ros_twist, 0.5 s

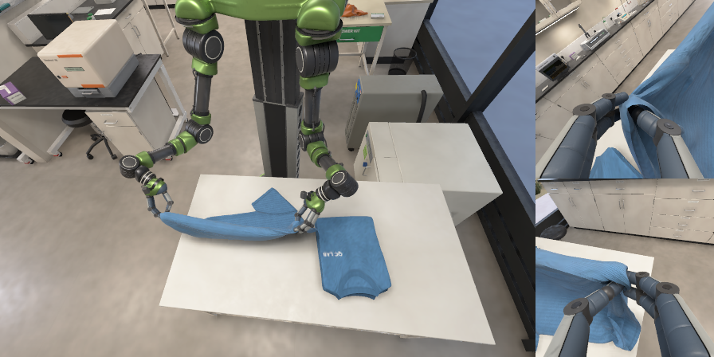R 650 -243 1097, 64 46 -61, 57 -82 -2, 0, tips 0 -9 145, 12 5 146, -12 4 146. L 541 299 1111, 86 -30 -40, -49 -70 -52, 0, tips 0 4 145, 12 -4 147, -12 -3 147. Base. Camera 881 373 1960, -50 -25 -83, -34 94 -8

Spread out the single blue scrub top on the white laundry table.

right_twist: {linear: {x: -0.053, y: -0.014, z: 0.042}, angular: {x: 0.07, y: -0.01, z: -0.09}}
right_gripper: {position: 0.000}
right_thumb: {thumb_x: 0.000, thumb_y: 0.000, thumb_z: 0.000}
right_index: {index_x: 0.000, index_y: 0.000, index_z: 0.000}
right_middle: {middle_x: 0.000, middle_y: 0.000, middle_z: 0.000}
left_twist: {linear: {x: -0.032, y: -0.008, z: 0.052}, angular: {x: -0.24, y: 0.06, z: 0.16}}
left_gripper: {position: 0.000}
left_thumb: {thumb_x: 0.000, thumb_y: 0.000, thumb_z: 0.000}
left_index: {index_x: 0.000, index_y: 0.000, index_z: 0.000}
left_middle: {middle_x: 0.000, middle_y: 0.000, middle_z: 0.000}
cmd_vel: {linear: {x: 0.000, y: 0.000}, angular: {z: 0.000}}
